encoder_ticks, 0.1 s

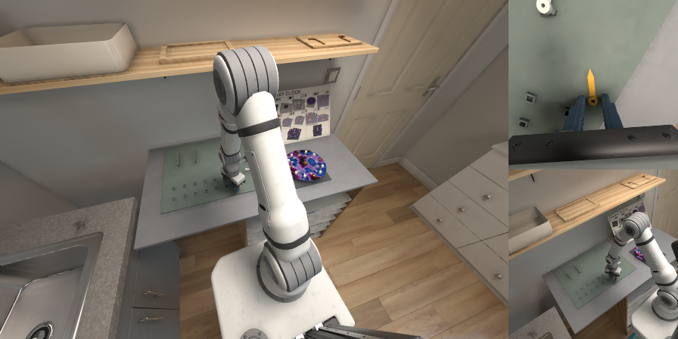R joints -6 30 129 0 21 71, 462 41 20, 1 0 -100, -90 -43 -1, 24. Torso joints 578. Base. Head -21 50. Camera -4 122 705, 60 -23 -76, -36 -93 0
1981,2391,3513,2047,2284,2852,24,578,0,0,2048,1806,2615

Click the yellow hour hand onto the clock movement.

1981,2391,3512,2048,2284,2852,0,578,0,0,2048,1806,2614
